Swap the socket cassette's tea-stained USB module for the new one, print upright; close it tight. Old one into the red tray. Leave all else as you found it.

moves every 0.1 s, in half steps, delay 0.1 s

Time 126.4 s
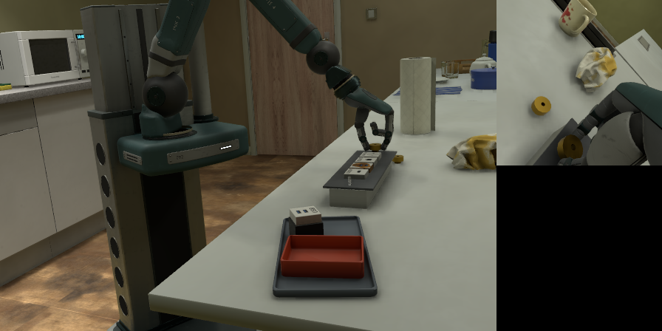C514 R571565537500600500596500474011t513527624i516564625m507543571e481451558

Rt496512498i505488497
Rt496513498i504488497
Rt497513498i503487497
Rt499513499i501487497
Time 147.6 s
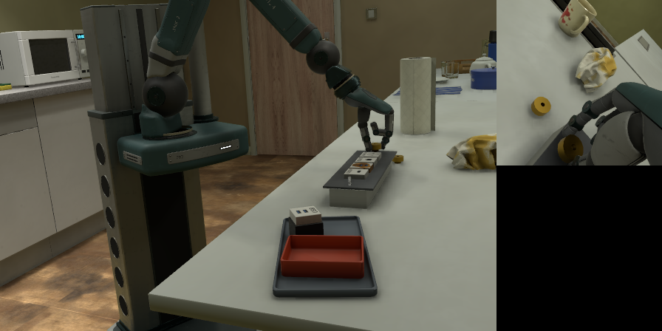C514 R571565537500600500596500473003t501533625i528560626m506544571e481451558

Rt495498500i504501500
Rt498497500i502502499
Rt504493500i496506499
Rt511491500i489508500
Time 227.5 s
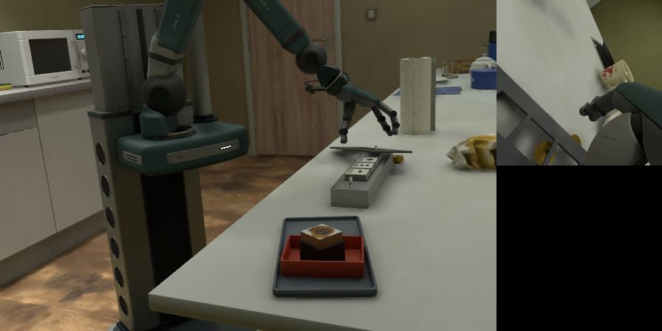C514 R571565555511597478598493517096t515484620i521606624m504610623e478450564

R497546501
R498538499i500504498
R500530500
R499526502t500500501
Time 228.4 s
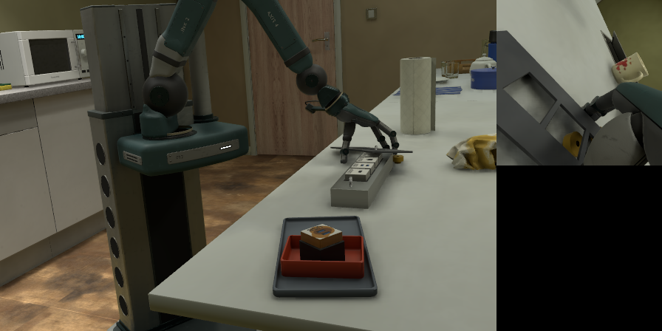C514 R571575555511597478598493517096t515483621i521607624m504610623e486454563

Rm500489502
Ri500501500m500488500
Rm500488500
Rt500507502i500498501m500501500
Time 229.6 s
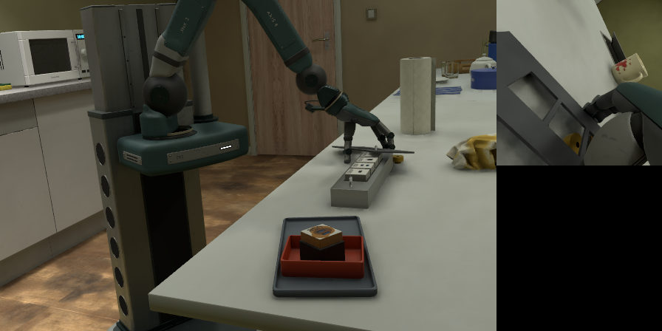C514 R571575556511597478598493517092t515492624i521603625m504596626e486454563

hold
Ri500483504
hold
hold
R499494494
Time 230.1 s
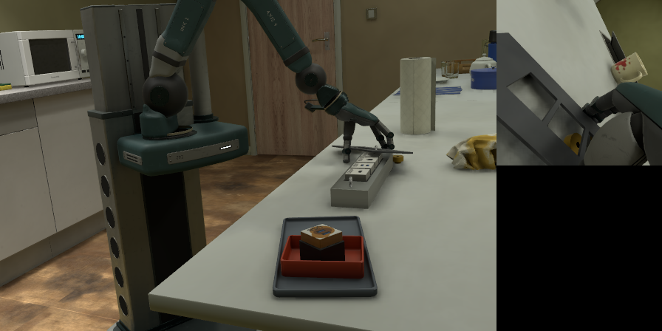C514 R570575556511597479598493516093t515492624i521605625m504596626e486453563

R499486494
R500480496t500520504
R499478497
R499476497
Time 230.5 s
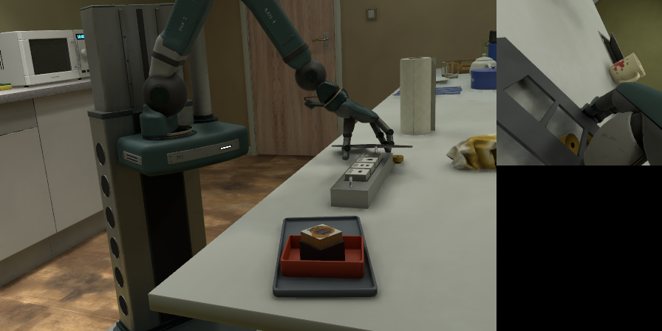C514 R570572556511597479598493516096t515489623i521604625m504596626e483452564

R499472497
R499468497
R501468498
R499478497
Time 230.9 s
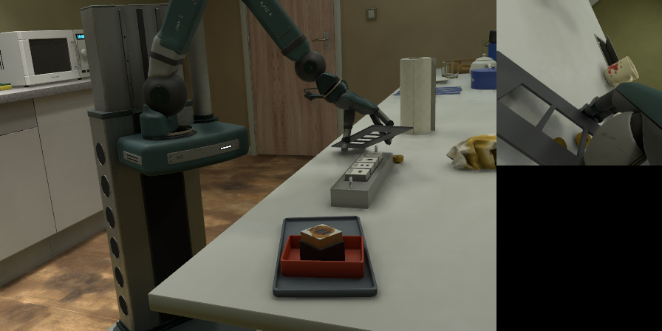C514 R570566556511597479598493516096t515489623i522603625m504597626e479450564

hold
hold
hold
hold
R500484500
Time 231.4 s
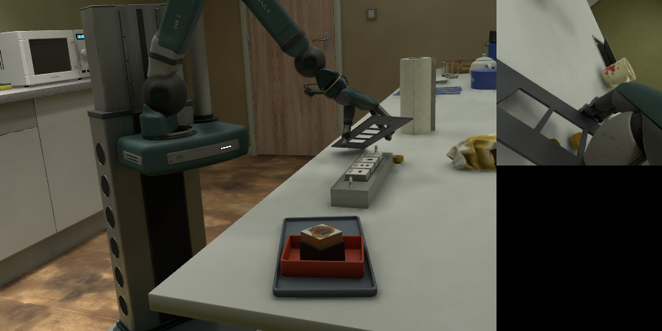C514 R570565555511597479598493516096t515489623i522603625m503597626e478450564

R500466500
R499448497
R498444489500502500500t499522504i498484503m501490500
R492458464502510497500
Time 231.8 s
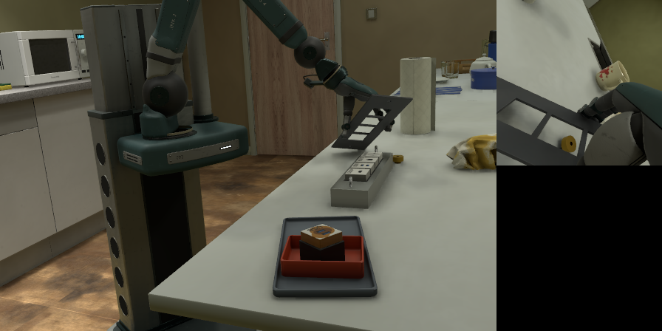C514 R570556555510597479598493516094t515490624i522601626m503597626e471448565

R485476438503520495500
R478492415505528492500i498488502m502488500
R475496401505532492500
R471500392505534489500
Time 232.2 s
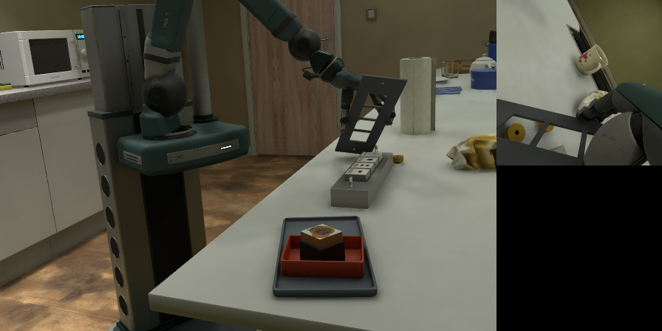C514 R566553540512597481599488498090t515493624i522598627m503597626e467446562

R473500389505534489500
R471500389504534490500
R471498392504532490500
R474498406502528489500
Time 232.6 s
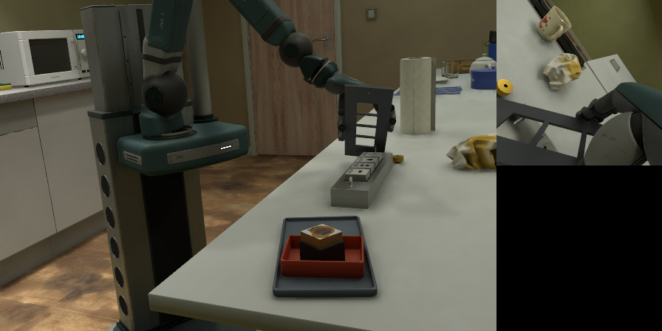C514 R561553520515597482595481475090t515493624i522597627m504598626e467447559

R479500421501524491500i498491502m502486499
R483510444500516496500t501516502i500497500m500494499
R489514465499510497500t501511499i501499498m499498499
R492512483t501489497i501511497m499504500
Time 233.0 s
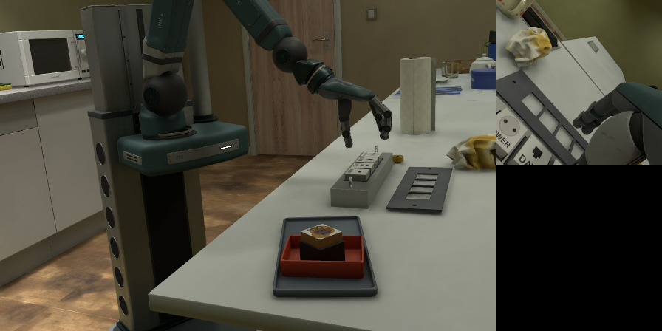C514 R558555508517597481590477463053t515516627i520584628m504585625e468447555

Rt500490497i501505497
Rt500489499i500507499m500501500
R500500500t500494499i500503499m500502500
Rt500499499i500498499m500501500
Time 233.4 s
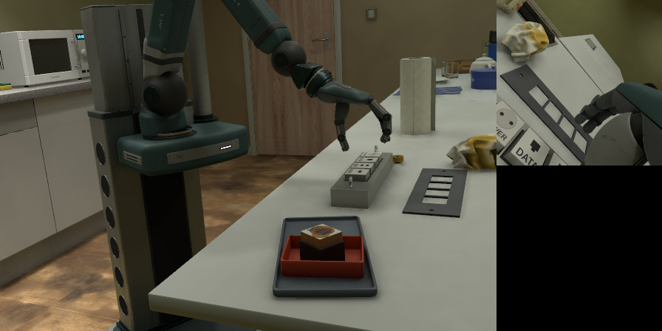C514 R558555507517597480590477463073t515503625i521593626m504588625e468448555

Rt500500499i500498499m500499500
Rt500497500i499503500m500484494
Rt500490500i497508500m500465479
Rt500489500i495513499m501461460
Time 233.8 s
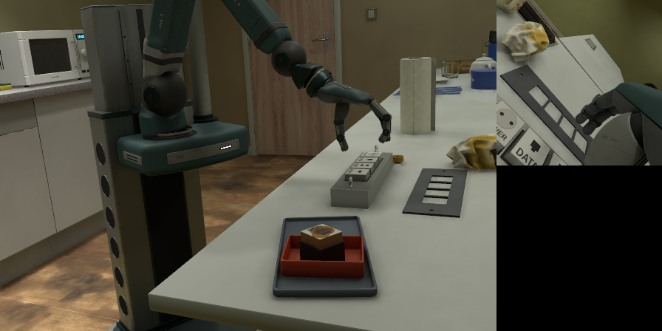C514 R558555507517597480590477463068t515497625i519597626m504564613e468448555

Rt500490499i495508499m502471460
Rt500493498i497505499
Ri499502499m501496490
Rm500499494
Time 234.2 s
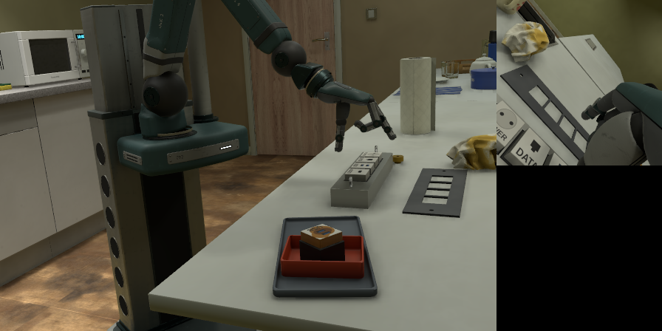C514 R558555507517597480590477463070t515488623i515604624m506543580e468448555

Rm500500495
Ri500503499
hold
hold
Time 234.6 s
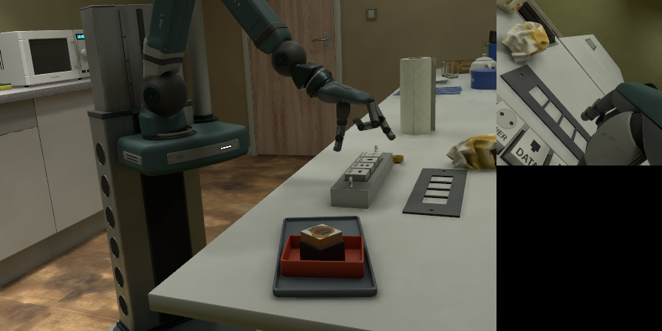C514 R558555507517597480590477463071t515488623i515604624m506543575e468448555

hold
R505500515502498501500t500509502i500494502
R510500530505496503500t500515502i500488502
R519500552507492507500i500488501
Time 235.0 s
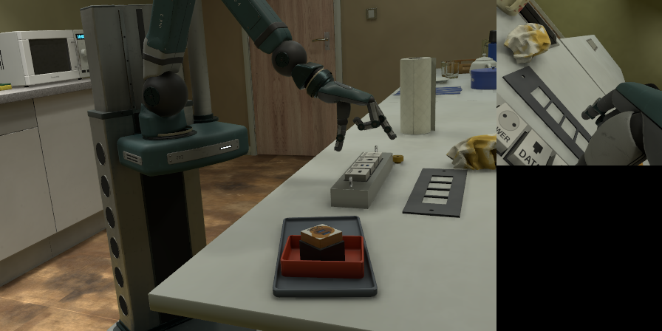C514 R559555510516597482591478464062t515494624i515599626m506543575e468447556

R526500571511488509500i500490500
R532502589514486511500t500504499i500491499
R533502597515486514500t500502498i500489500
R536504601515484514500t500507499i500489500
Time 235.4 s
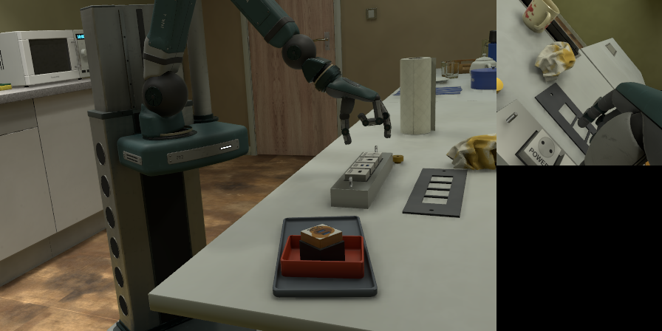C514 R564556526510599492595488471045t515504625i515585625m506543575e470447558

R537504599512484515500t500510500i500495500
R533514587509486513500t500510500i500495500
R524526570508490510500t500501500
R514536545t500506500i500489499m500500498
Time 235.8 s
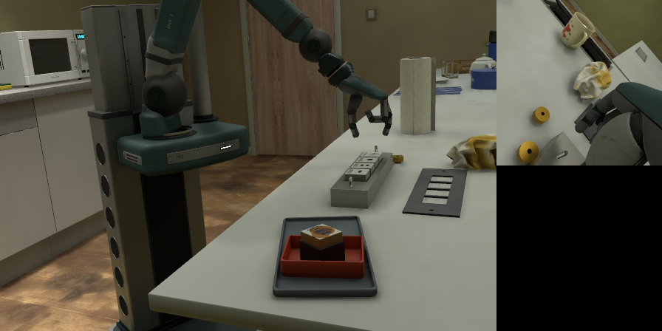C514 R570560544500600499598500480032t515513625i515577626m506543575e475449561

R507534523503498502500t500502500i500498500m500500499
R502522508t500504500
Rm500500501
hold
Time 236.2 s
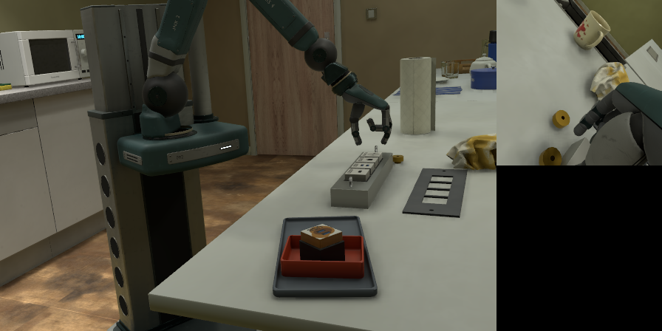C514 R571564546500600500598500480028t515517625i515576626m506543574e479450561

hold
R500512500
R500526500
R498536499
R500536500
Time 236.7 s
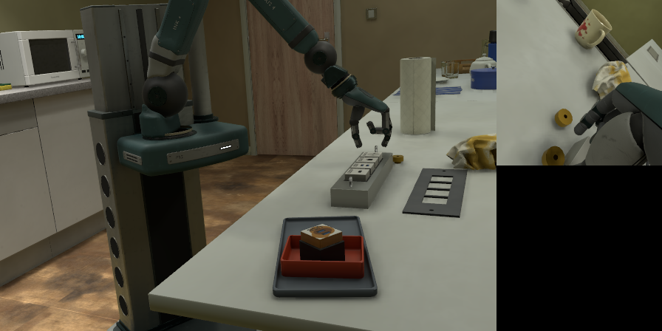C514 R571567546500600500598500480028t515517625i515576626m506543574e482452560

R500530500
R500526500
R498522499
R498520499
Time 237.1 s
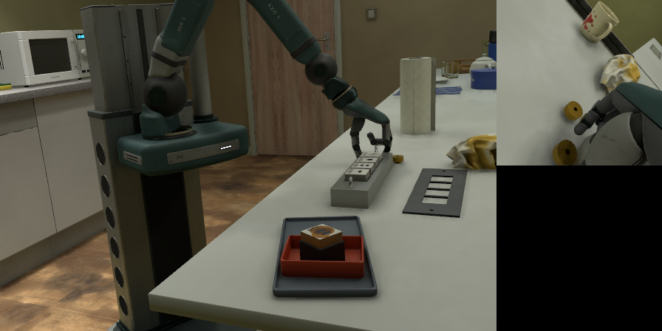C514 R571573546500600500598500480028t515517625i515576626m506543574e486454559

R501512498
hold
R500500500
Rt500506500i500495500
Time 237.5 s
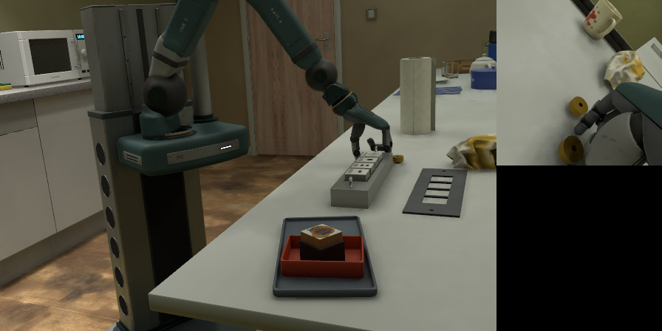C514 R571575546500600500598500480028t515517625i515576626m506543574e487454559

hold
Rt500506500i500495500
Rt500505500i500494500
Rt500505500i500494500
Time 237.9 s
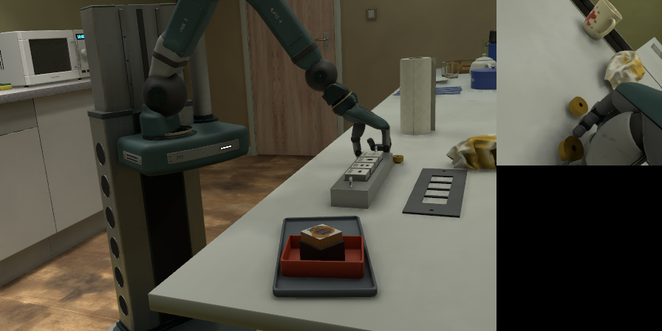C514 R571575546500600500598500480019t515523625i516571626m506543574e487454559

Rt500505500i500494500
Rt500505500i500494500
Rt500501499i500498499
Rt500505498i500495498m500500499
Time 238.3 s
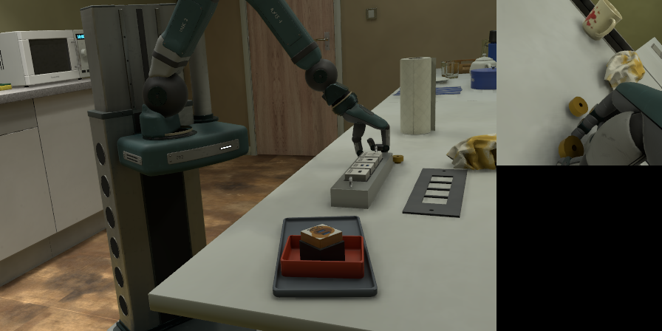C514 R571575546500600500598500480013t515526625i515566626m506543574e487454559

Rt500509497i501491497m500500497
R500498500t501512497i501489497
R500490500m500500497
R500482500m500500497
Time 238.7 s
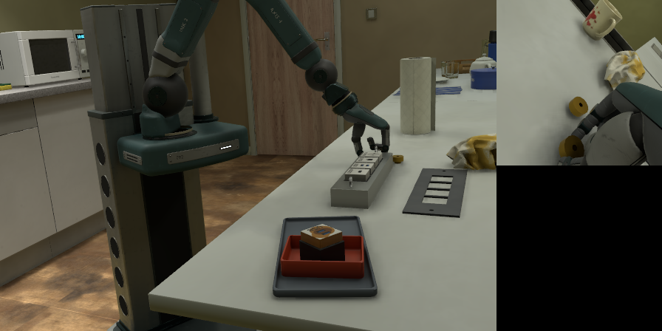C514 R571575546500600500598500480012t515527624i515565625m506544571e487454559

R500480500m500500497
R500482500m500500497
R500488500
Rm500500497
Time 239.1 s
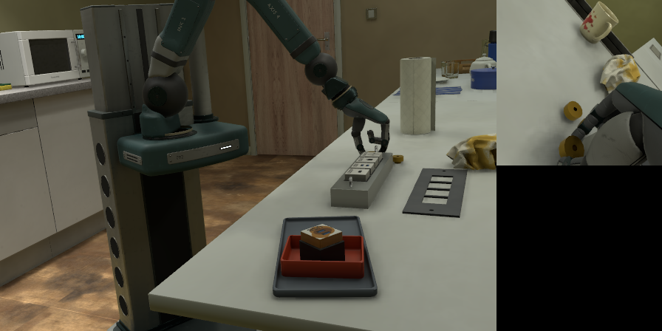C514 R571571546500600500598500480012t515527624i515565625m506544568e484453560

hold
hold
R501498510500496500500m500500497
R504498524500494500500
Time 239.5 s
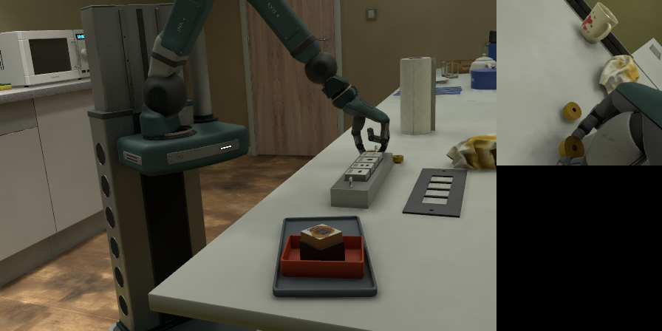C514 R571571547500600500598500481012t515527624i515565625m506544565e484453560

R506500539500492500500
R506504544500490500500m500501499
R505512534500492500500
R502518520
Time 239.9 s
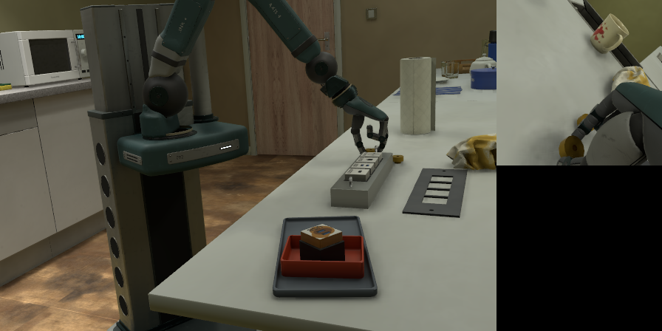C514 R572572554500600500599500487012t515527624i515565625m506544563e485453562

R501520510
R500516504
hold
R500504500
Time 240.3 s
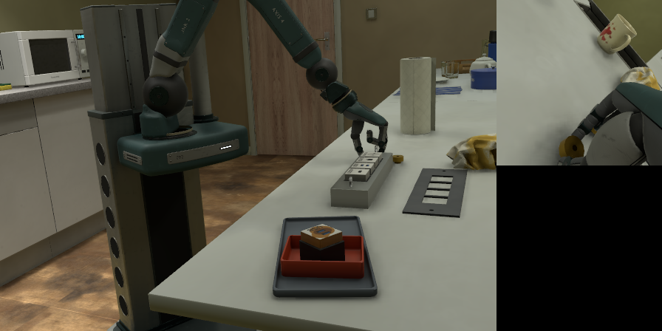C514 R572575555500600500599500487012t515527624i515565625m506545563e488454562

hold
hold
Rt500508498i501493498
Rt500503500i500498500
Rt500499500i500501500
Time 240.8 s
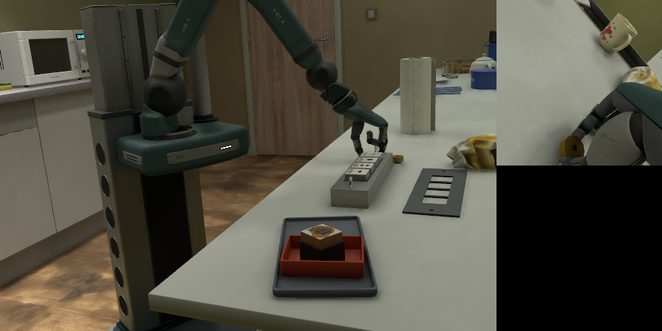C514 R572575555500600500599500487013t515527624i515565625m506545563e488455562

Rt500497500i500503500
Rt500495500i500505500
Rt500489500i500512500m500499505
Rt500492500i500510500m500498507
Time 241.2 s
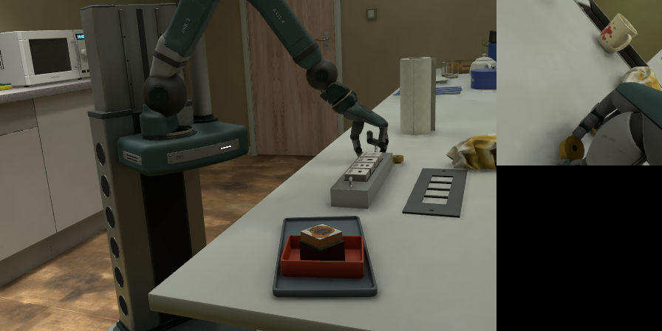C514 R572575555500600500599500487021t515522624i515571625m506544564e488455562

Ri500506500m500499509
hold
Rm500501504
hold
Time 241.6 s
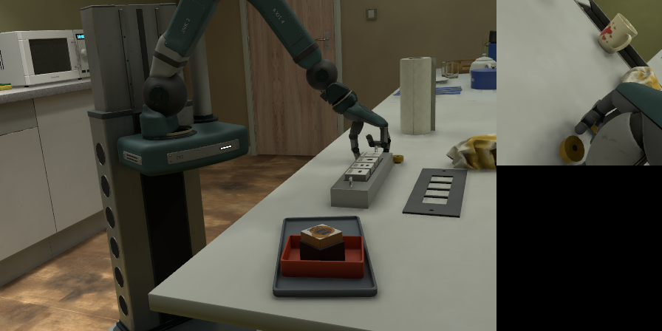C514 R572575555500600500599500487029t515516624i515577625m506543573e488455562

Rm500500502
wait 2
R500482500
R500462500
R500436500
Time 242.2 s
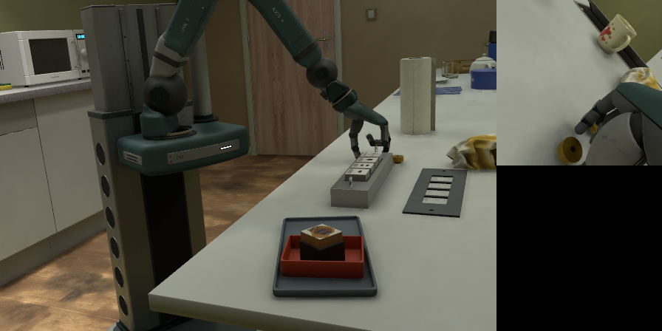C514 R572572555500600500599500487029t515516624i515577625m506543574e485453562

R502422494
R504430467498504499500
R509450437497510501500
R514476410497514501500
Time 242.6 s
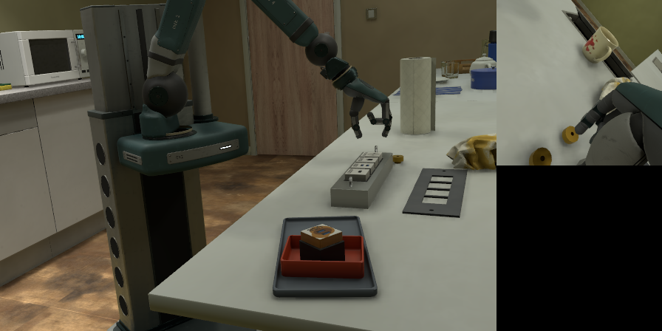C514 R573559549500600499599500484029t515516624i515577625m506543574e477450562

R517490395497516501500
R515500386496518502500
R514500384496516502500
R514500384496516500500
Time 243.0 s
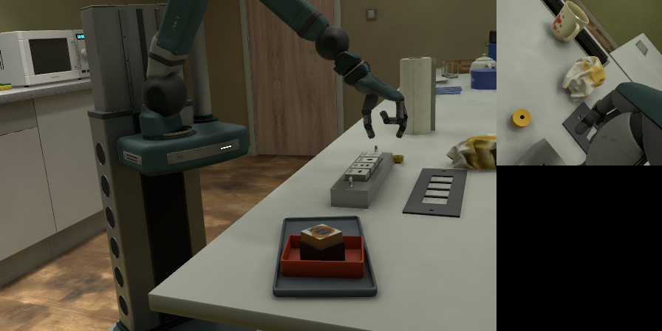C514 R577557528499600497596501473029t515516624i515577625m506543574e481452556

R514500384496514500500
R513500385494514501500
R515500386494512501500
R513502393496512500500
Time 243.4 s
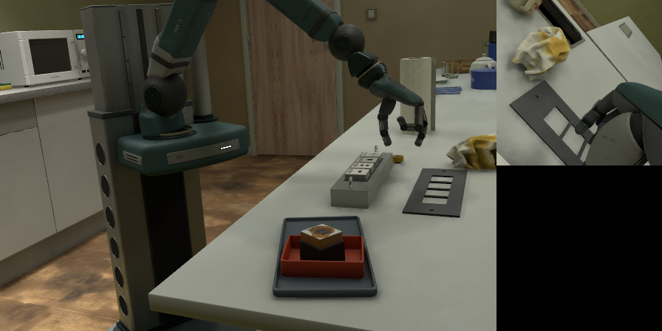C514 R580557505497600494593500463029t515516624i515577625m506543574e487456548

R512506403496510500500
R506514430497506501500
R503520457497504501500
R500516481
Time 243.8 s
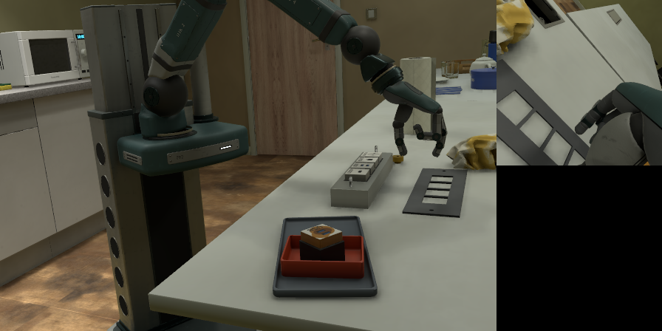C514 R582560490496600493591500458029t515516624i515577625m506543574e491461541

hold
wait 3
Rt500497501i500504501
Rt500489501i500514501
Rt500479501i500522500
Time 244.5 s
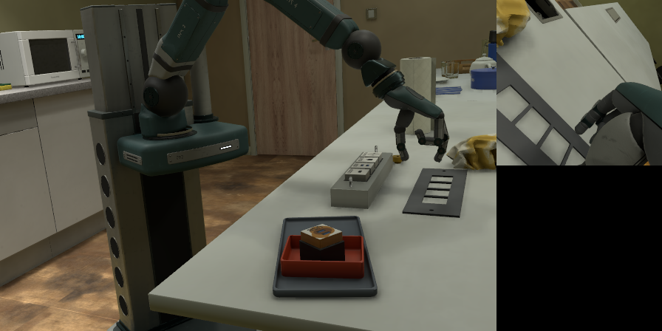C514 R582561490497600493591500458032t515515625i515579626m506543574e491462540

Rt501476498i501523498
Rt501482497i501515497
hold
hold
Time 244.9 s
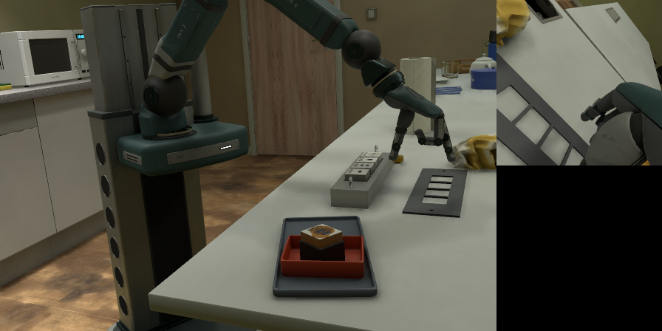C514 R582561490497600493591500458068t515490624i516603625m506543574e491462540

hold
hold
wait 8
Rt500506501i500497500
Rt500516500i500489500
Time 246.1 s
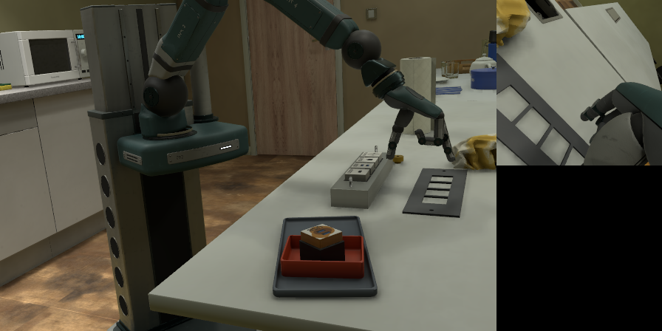C514 R582561490497600493591500458068t516489623i516601625m506543574e491462540

Rt500517497
Rt500515492
Rt500514484i499492489
Rt500511486i500488482
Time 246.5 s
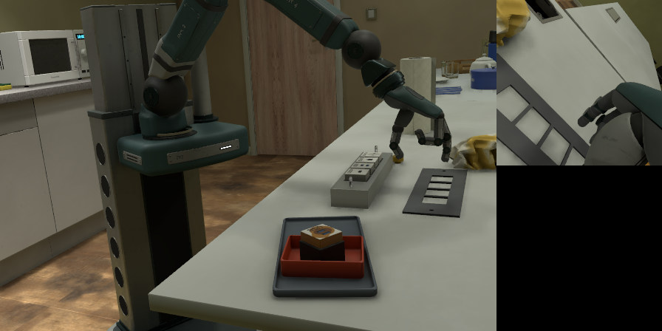C514 R582561490497600493591500458041t516510616i515588624m506543574e491462540

Rt501512490i501489483
Rt500504496i501491491
Rt500505499i500497498
Rt500503500i500495500
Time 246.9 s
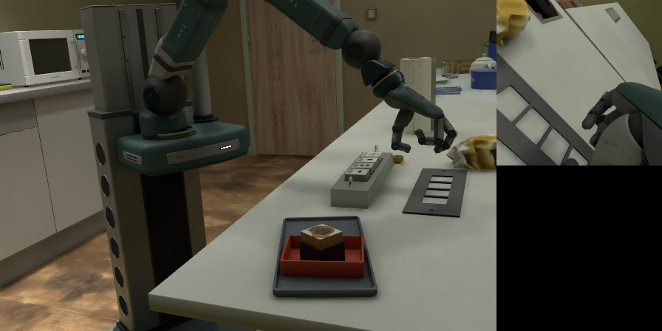C514 R582561490497600493591500458025t516519607i516575608m506543574e491462540

Rt500502499i500499499m500500499
Rt500499500i500497500m500501500
Ri500499500
Rt500499500
Ri500499500
Rt500502500m500499500
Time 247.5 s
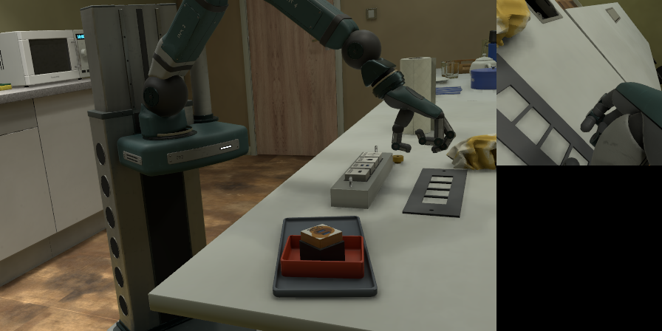C514 R582561490497600493591500458022t516521606i517571608m506544574e491462540

R500502500i500498500
R500512500i500500499
R500526500i500501500
R500536500i500501500
R499540502
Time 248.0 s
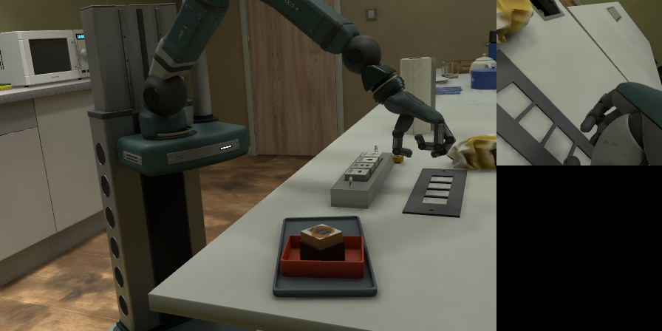C514 R582566490497600493591500458020t516522606i517572607m506543574e493463539

R497542501
R497544501
R500544500
R500542500
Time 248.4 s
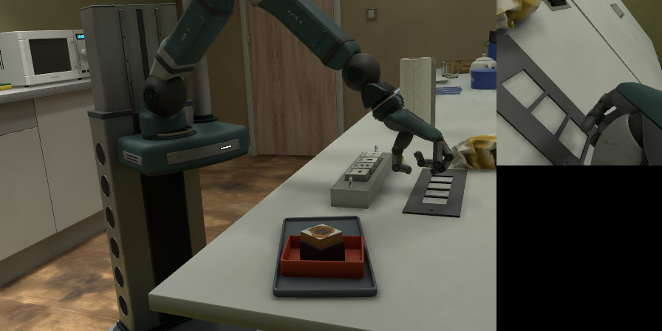C514 R582575490497600493591500458020t516522606i517572607m506543574e496466538

R500534500
R499526502
R500518500
R500514500
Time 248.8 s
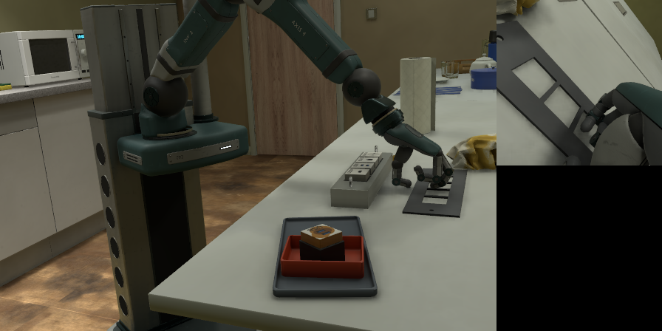C514 R582580490497600493591500458020t516522606i517572607m506543574e499469536

R500508500
R500504500
hold
hold
Rt501500500
Ri500501501
Ri500501502
R499502502
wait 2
R498502499t500505500i500495500
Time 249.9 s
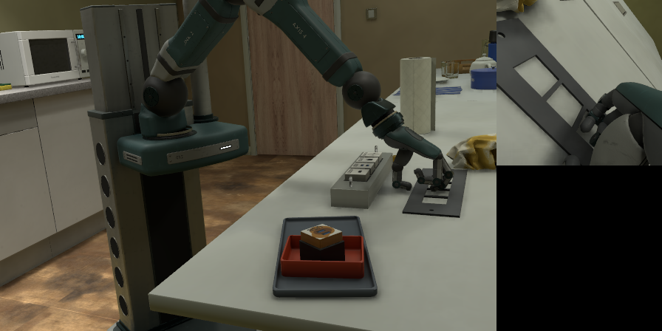C514 R582580490497600492591499458020t517522606i517571608m506543574e499469536

hold
hold
Ri500495500
Rt500497500i501495500
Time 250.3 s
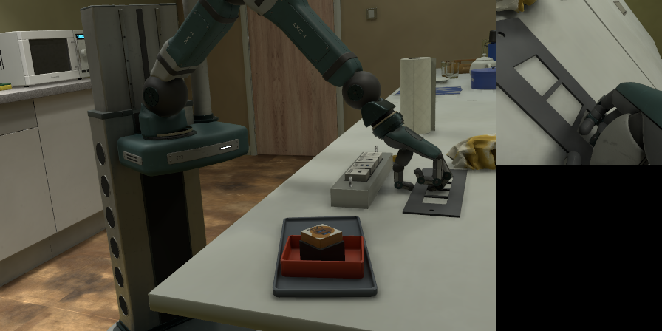C514 R582581490497600492591500458013t517527606i517566607m506543574e499469536

R500502500
Rt500499500i500499500
Rt500504499i500498499m500500499
Rt500505499m500500497
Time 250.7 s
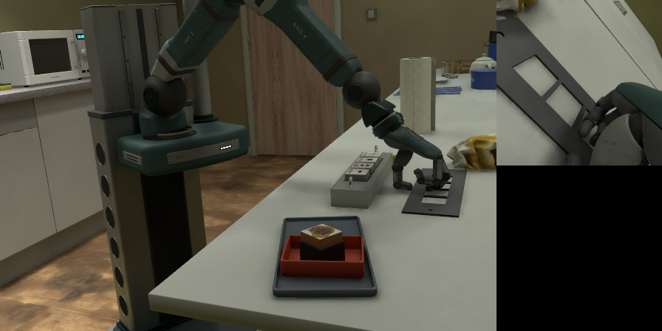C514 R582581490497600493591500458013t517525606i518563607m506543574e499469536

R500502500i500498499
Ri501496499m500500497
Rt501503499i501495499m500500498
Rt501504498i501494498m500501498
Rm500501498
